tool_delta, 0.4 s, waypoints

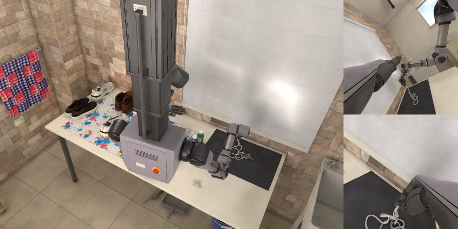R 511 1407 1434, -6 99 9, 44 -6 90, 0, tips 10 48 122, 20 42 123, 5 45 63, -12 43 56, -28 40 51. L 37 1242 1434, 59 78 -21, -76 63 16, 28, tips 56 -104 74, 30 -140 101, 5 -153 102, -20 -145 97, -44 -122 86. Base. Camera 2333, 1 64 77, 100 -2 0

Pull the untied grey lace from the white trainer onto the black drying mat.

R514490588508500501500t506512495i499488494r500499501l500500500 L500500500500500500499t499500500i500497496m500500500r500500500l500500499
